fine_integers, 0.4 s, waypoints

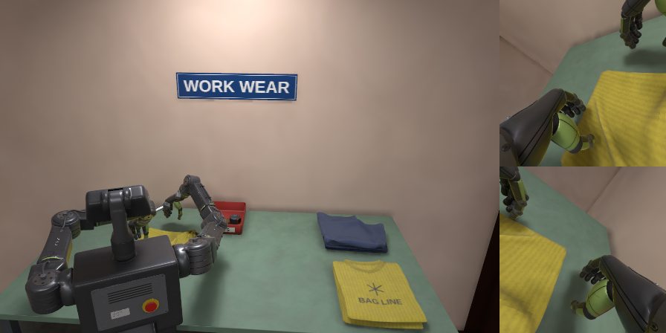R 660 -252 87, 1 1 -100, 66 75 1, 48, tips 15 15 125, 21 78 125, 4 78 126, -13 79 122, -27 81 109. L 510 -82 87, 0 1 -100, -92 -38 -1, 48, tips 15 -15 124, 21 -78 125, 4 -79 125, -13 -79 122, -27 -81 109. Base. Camera -945 1 994, 86 -35 -37, -38 -93 0
65998,-25241,8718,11040,29370,132,4826,1541,1494,12458,2095,7793,12538,415,7846,12555,-1254,7900,12181,-2707,8097,10912,50980,-8172,8750,-26038,17414,42,4849,1514,-1501,12431,2106,-7840,12549,416,-7859,12538,-1261,-7915,12163,-2715,-8078,10918,0,0,0

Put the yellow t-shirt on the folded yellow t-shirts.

65887,-25297,8779,11030,29366,154,4831,1530,1423,12460,2096,7819,12614,418,7858,12555,-1251,7917,12183,-2708,8113,10911,50869,-8248,8823,-26029,17407,36,4850,1530,-1437,12459,2098,-7791,12539,416,-7884,12490,-1266,-7934,12165,-2683,-8029,10972,-2230,-4036,1439
